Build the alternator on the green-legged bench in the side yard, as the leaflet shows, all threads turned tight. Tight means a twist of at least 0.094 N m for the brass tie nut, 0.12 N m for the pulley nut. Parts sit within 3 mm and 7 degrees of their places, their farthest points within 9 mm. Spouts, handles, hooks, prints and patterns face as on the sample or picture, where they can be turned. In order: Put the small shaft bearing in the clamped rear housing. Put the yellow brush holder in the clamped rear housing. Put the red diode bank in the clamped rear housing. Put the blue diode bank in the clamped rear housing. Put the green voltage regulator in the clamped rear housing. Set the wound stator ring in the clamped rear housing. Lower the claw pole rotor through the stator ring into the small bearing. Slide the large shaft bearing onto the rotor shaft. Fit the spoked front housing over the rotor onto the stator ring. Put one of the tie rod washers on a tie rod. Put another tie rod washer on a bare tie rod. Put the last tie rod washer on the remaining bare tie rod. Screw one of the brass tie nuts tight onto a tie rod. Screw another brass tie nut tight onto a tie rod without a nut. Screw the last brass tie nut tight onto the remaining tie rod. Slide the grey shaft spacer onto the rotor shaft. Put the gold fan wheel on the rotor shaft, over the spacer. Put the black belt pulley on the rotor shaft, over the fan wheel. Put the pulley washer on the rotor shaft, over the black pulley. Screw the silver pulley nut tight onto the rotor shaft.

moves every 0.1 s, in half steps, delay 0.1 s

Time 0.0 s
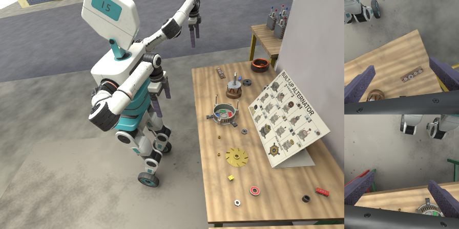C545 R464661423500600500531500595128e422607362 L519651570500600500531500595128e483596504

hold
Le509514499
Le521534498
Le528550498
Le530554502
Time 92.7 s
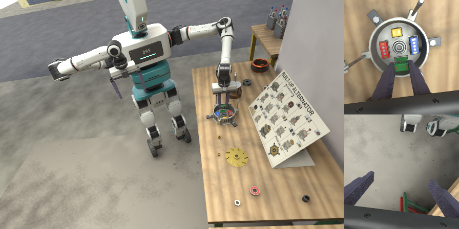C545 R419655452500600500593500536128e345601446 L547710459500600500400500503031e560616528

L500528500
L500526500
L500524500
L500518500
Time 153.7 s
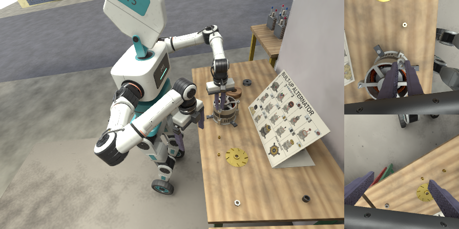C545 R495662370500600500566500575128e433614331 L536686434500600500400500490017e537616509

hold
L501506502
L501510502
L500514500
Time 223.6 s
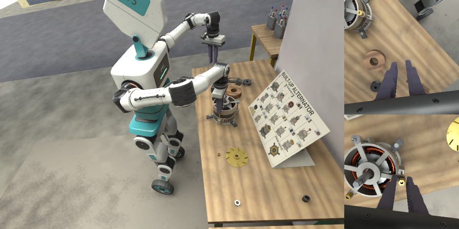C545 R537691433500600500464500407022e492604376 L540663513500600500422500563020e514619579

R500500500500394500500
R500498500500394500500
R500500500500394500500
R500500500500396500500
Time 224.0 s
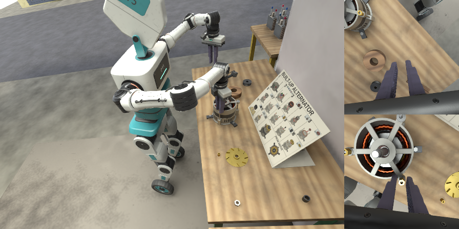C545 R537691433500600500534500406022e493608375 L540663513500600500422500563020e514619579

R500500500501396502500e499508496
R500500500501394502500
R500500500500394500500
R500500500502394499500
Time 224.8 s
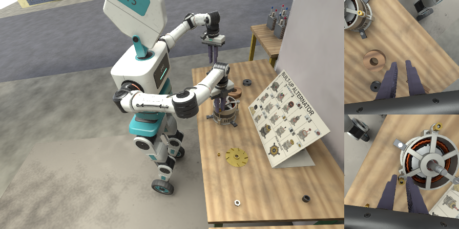C545 R537691433500600500588500547022e493614372 L540663513500600500422500563020e514619579

R500500500500394500500e501502502
R500500500500394500500
R500498500500394500500
R500500500500394500500
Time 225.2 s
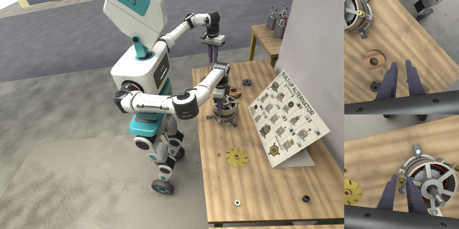C545 R537691433500600500528500596022e493616372 L540663513500600500422500563020e514619579

R500500500500420500500
R500500500500462500500
R500500500
hold
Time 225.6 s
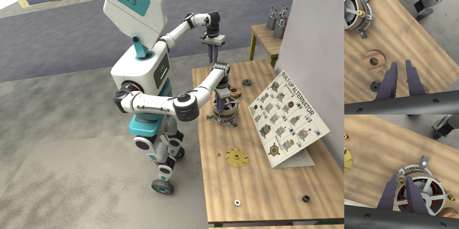C545 R537690433500600500481500598022e494618372 L540663513500600500422500563020e514619579

R500500500500500500478
hold
hold
hold
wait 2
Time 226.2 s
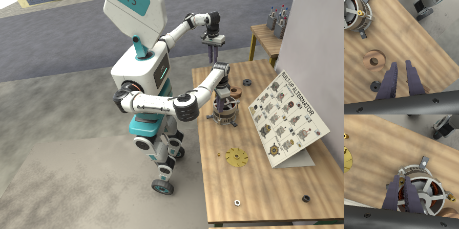C545 R537691433500600500481500598012e494618372 L540663513500600500422500563020e514619579

R500500500500526500500
R500500500500570500500
R500500500500598500500
R500500500500606500500e499486503
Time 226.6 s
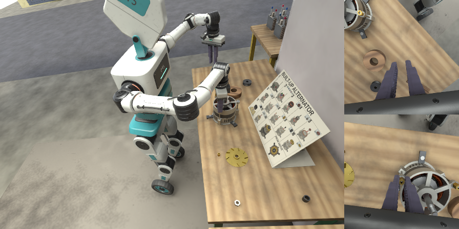C545 R537691433500600500505500600012e494617372 L540663513500600500422500563020e514619579

R500500500498608501500
R500500500498608501500
R500502500500608500500
R500502500500608500500
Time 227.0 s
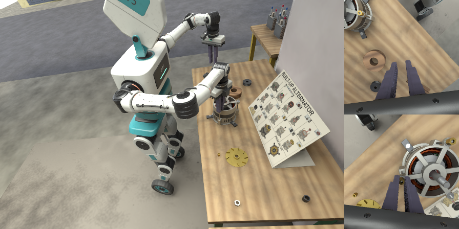C545 R537691433500600500576500564012e493615372 L540663513500600500422500563020e514619579

R500502500500608500500e499484506
R500502500500608500500
R500502500500608500500
R500502500498608501500
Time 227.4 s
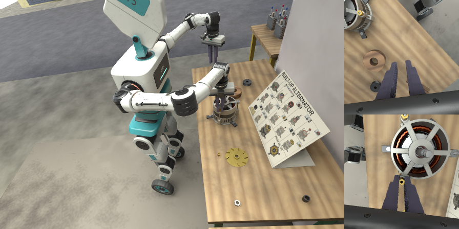C545 R536691433500600500597500477012e493612373 L540663513500600500422500563020e514619579

R501502502498608501500
R501502502500608500500e499484506
R500502500500608500500
R500502500500608500500
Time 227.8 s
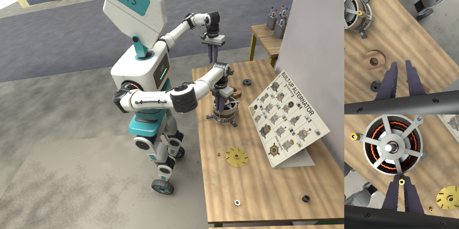C545 R536691433500600500550500413012e493609374 L540663513500600500422500563020e514619579

R500502500500608500500e498482508
R502502499500608500500
R502502499500608500500
R502502499500608500500
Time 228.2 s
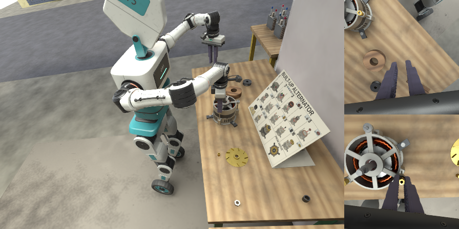C545 R536691433500600500470500405012e492605375 L540663513500600500422500563020e514619579

R502502499500608500500e497476514
R502502499500608500500
R502502499500608500500
R502502499500608500500
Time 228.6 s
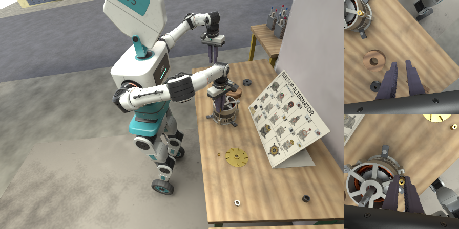C545 R536691433500600500410500457012e491600378 L540663513500600500422500563020e514619579

R500502500500608500500
R500502500500608500500
R500502500500584500500
R500502500500540500500
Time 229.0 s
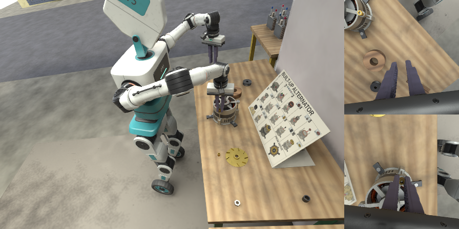C545 R537691433500600500404500528012e490595381 L540663513500600500422500563020e514619579

hold
hold
R500502500500500500510
hold
hold
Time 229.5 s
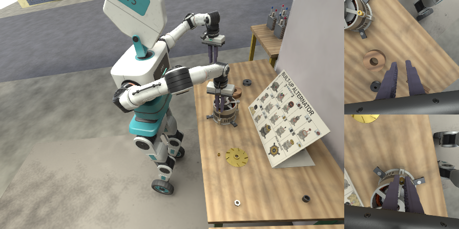C545 R537691433500600500411500545012e490594382 L540663513500600500422500563020e514619579

hold
hold
R500498500500498500500
R500498500500490500500
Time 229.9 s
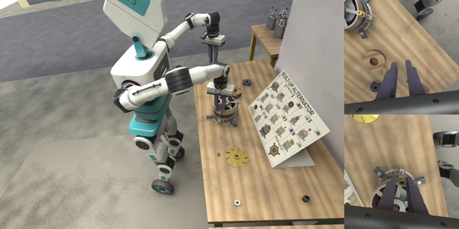C545 R537691433500600500411500545022e490594382 L540663513500600500422500563020e514619579

R500500500500454500500
R500500500500416500500
R500500500500398500500
R502500499500396500500
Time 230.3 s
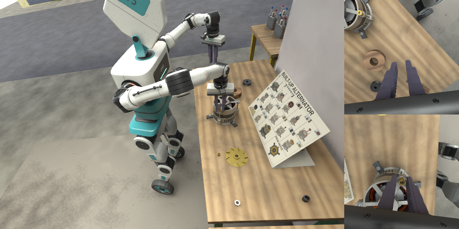C545 R536691433500600500401500512022e491597380 L540663513500600500422500563020e514619579

R500500500500394500500
R500500500500394500500
R500502500500394500500e503516493
R500500500500396500500
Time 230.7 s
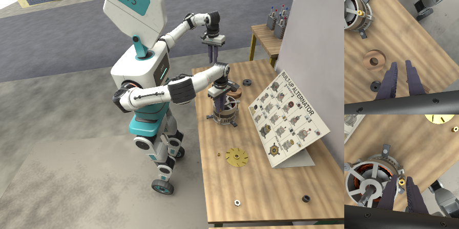C545 R537691433500600500422500437022e492602377 L540663513500600500422500563020e514619579

R500500500500396500500
R500500500500394500500
R500500500500394500500
R500500500500394500500
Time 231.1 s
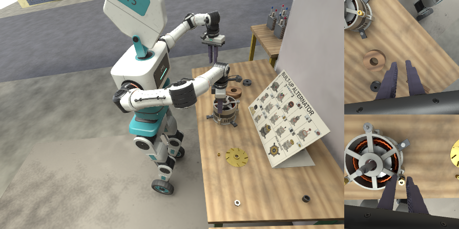C545 R536691433500600500491500400022e492606375 L540663513500600500422500563020e514619579

R500502500501394502500
R500500500500394500500e501512494
R500500500502396499500
R500500500500396500500
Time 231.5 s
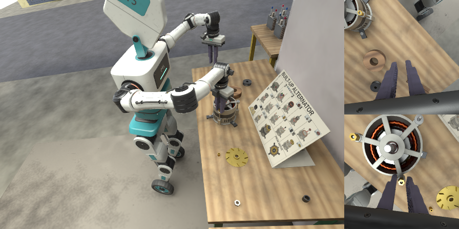C545 R537691433499600500558500419022e493610374 L540663513500600500422500563020e514619579

R500500500500394500500
R501500502500394500500
R500500500500394500500e502508499
R500500500500394500500
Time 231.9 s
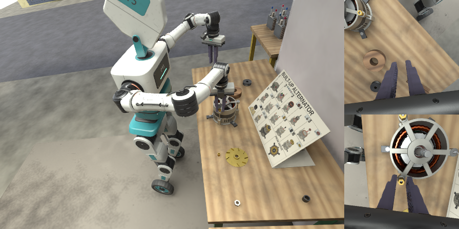C545 R537691433500600500600500495022e493613373 L540663513500600500422500563020e514619579

R500500500500394500500
R500502500500396500500
R500500500500396500500
R500500500500394500500
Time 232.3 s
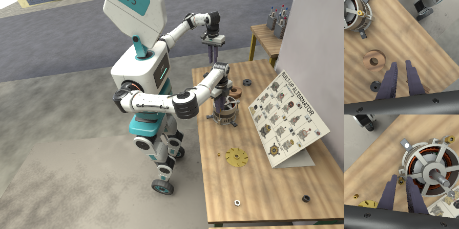C545 R537691433500600500573500569022e494615372 L540663513500600500422500563020e514619579

R500500500500394500500
R499500498500402500500e500502500
R500500500500440500500
R500500500500480500500
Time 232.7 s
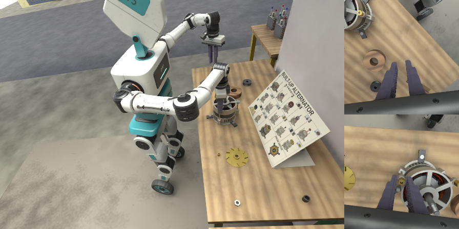C545 R537691433500600500503500600022e494617372 L540663513500600500422500563020e514619579

hold
R500500500498500501478
R500500500
R500500500500500500500
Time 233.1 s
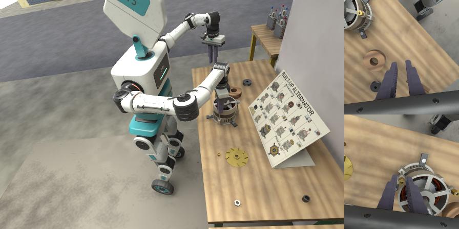C545 R537691433500600500493500600022e494617372 L540663513500600500422500563020e514619579

hold
hold
hold
R500500500500508500500
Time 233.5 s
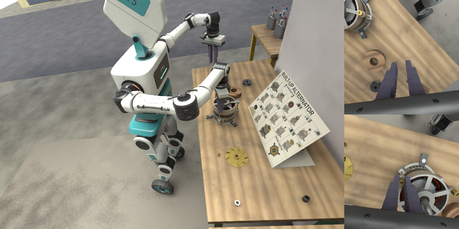C545 R537691433500600500493500600012e494617372 L540663513500600500422500563020e514619579

R500500500500544500500
R500500500500584500500
R500500500500602500500
R500500500500606500500
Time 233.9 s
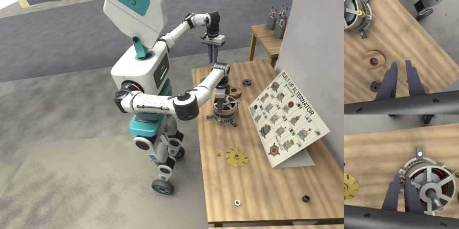C545 R537691433500600500536500593012e494617372 L540663513500600500422500563020e514619579

R500500500500606500500
R500500500500604500500e499486503
R500500500500604500500
R500500500500606500500
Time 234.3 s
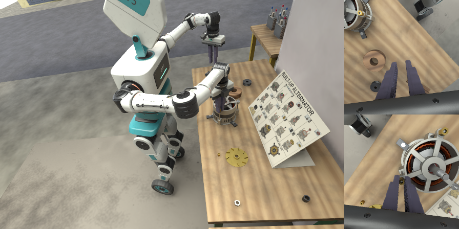C545 R537691433500600500588500548012e493615372 L540663513500600500422500563020e514619579

R500500500500606500500
R500500500500606500500e499484506
R500500500498606501500
R501500502498606501500
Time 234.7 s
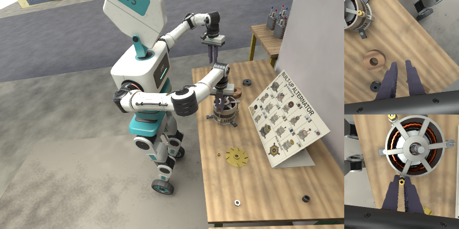C545 R536691433500600500592500460012e493612373 L540663513500600500422500563020e514619579

R501500502500604500500
R501500502500604500500
R500500500500606500500e497480507
R502500499500606500500
